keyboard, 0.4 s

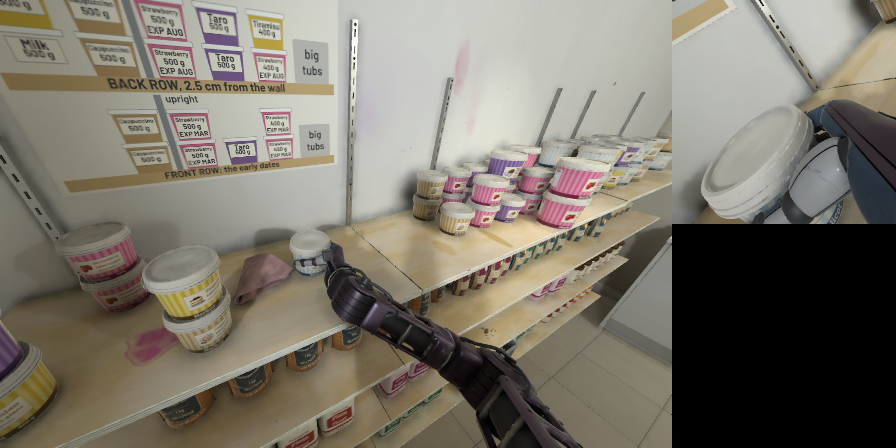R -60 322 459, -81 21 54, 56 0 83, 81, tips 13 -12 102, 17 91 103, 4 83 105, -11 82 102, -23 84 88. Base. Head -11 28. Camera 1688, 0 47 88, 100 0 0

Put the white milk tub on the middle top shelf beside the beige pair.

> x6 thumb -1 14 3 index 0 -8 3 middle 0 -2 0 ring 0 2 0 little -1 -1 1
